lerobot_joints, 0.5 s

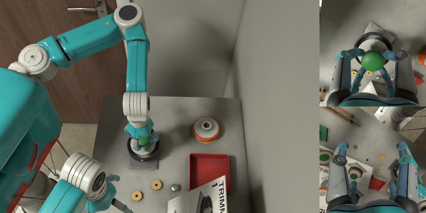R joints 105 33 -67 91 106 -99 -8, 418 -27 1031, 0 0 -100, 0 100 0, 126, tips 0 -73 123, 72 0 123, 0 72 123, -72 0 123. L joints 83 69 -77 121 -86 82 163, 396 243 882, -1 0 -100, -5 100 0, 51, tips 0 32 123, 32 0 123, 0 -32 123, -32 0 123. Torso joints 366. Camera 657 -174 1830, -22 49 -84, 93 36 -4
{"right_j1.pos": 105.0, "right_j2.pos": 33.0, "right_j3.pos": -66.9, "right_j4.pos": 91.1, "right_j5.pos": 105.8, "right_j6.pos": -98.5, "right_j7.pos": -7.5, "right_grip.pos": 100, "right_thumb_x.pos": 0.0, "right_thumb_y.pos": -72.5, "right_thumb_z.pos": 123.2, "right_index_x.pos": 72.4, "right_index_y.pos": 0.0, "right_index_z.pos": 123.3, "right_middle_x.pos": 0.0, "right_middle_y.pos": 72.4, "right_middle_z.pos": 123.3, "right_ring_x.pos": -72.4, "right_ring_y.pos": 0.0, "right_ring_z.pos": 123.3, "left_j1.pos": 83.2, "left_j2.pos": 69.0, "left_j3.pos": -76.8, "left_j4.pos": 121.4, "left_j5.pos": -86.1, "left_j6.pos": 81.7, "left_j7.pos": 162.5, "left_grip.pos": 40, "left_thumb_x.pos": 0.0, "left_thumb_y.pos": 32.4, "left_thumb_z.pos": 123.1, "left_index_x.pos": 32.4, "left_index_y.pos": 0.0, "left_index_z.pos": 122.9, "left_middle_x.pos": 0.0, "left_middle_y.pos": -32.0, "left_middle_z.pos": 123.1, "left_ring_x.pos": -32.1, "left_ring_y.pos": 0.0, "left_ring_z.pos": 122.7, "t1.pos": 366.5}

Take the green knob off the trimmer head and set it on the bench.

{"right_j1.pos": 104.8, "right_j2.pos": 32.9, "right_j3.pos": -67.0, "right_j4.pos": 91.3, "right_j5.pos": 105.7, "right_j6.pos": -98.4, "right_j7.pos": -7.5, "right_grip.pos": 100, "right_thumb_x.pos": 0.0, "right_thumb_y.pos": -72.5, "right_thumb_z.pos": 123.2, "right_index_x.pos": 72.3, "right_index_y.pos": 0.0, "right_index_z.pos": 123.3, "right_middle_x.pos": 0.0, "right_middle_y.pos": 72.3, "right_middle_z.pos": 123.3, "right_ring_x.pos": -72.3, "right_ring_y.pos": 0.0, "right_ring_z.pos": 123.3, "left_j1.pos": 81.4, "left_j2.pos": 68.6, "left_j3.pos": -74.8, "left_j4.pos": 121.6, "left_j5.pos": -87.0, "left_j6.pos": 83.0, "left_j7.pos": 96.7, "left_grip.pos": 48, "left_thumb_x.pos": 0.0, "left_thumb_y.pos": 36.9, "left_thumb_z.pos": 123.1, "left_index_x.pos": 36.8, "left_index_y.pos": 0.0, "left_index_z.pos": 122.9, "left_middle_x.pos": 0.0, "left_middle_y.pos": -36.0, "left_middle_z.pos": 123.1, "left_ring_x.pos": -36.2, "left_ring_y.pos": 0.0, "left_ring_z.pos": 122.7, "t1.pos": 367.9}
